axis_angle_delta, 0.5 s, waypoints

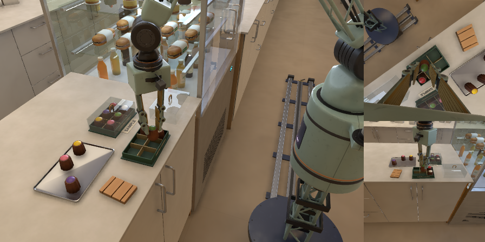R 660 299 112, 1 0 -100, 68 73 0, 36. Base. Camera 282 1014 748, 27 -74 -61, -94 -35 1

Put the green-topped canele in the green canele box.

position: 0.0 0.0 -2.4; rotation: -0.61 0.79 0.02 0.2; gripper: 3.6
base: 0.0 0.0 0.0
